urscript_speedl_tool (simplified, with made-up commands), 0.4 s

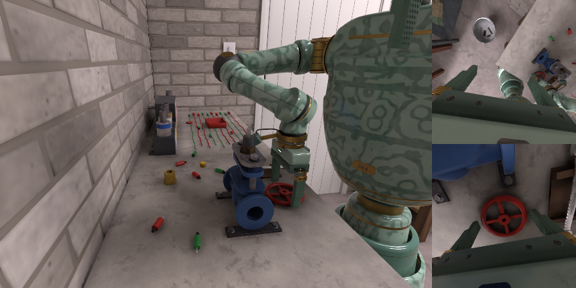R 177 311 504, 0 100 0, -16 0 99, 110. L 198 -21 174, 0 100 0, -48 0 87, 110. Base. Camera 334, 0 35 94, 100 0 0

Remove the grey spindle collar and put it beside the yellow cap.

right: speedl(in_tool([0.010, -0.002, -0.198, 0.00, 0.00, 0.00]), a=5)
right: rq_move(0)
left: speedl(in_tool([0.000, 0.000, 0.000, 0.00, 0.00, 0.00]), a=5)
left: rq_move(0)
set_base([0.000, 0.000, 0.000])
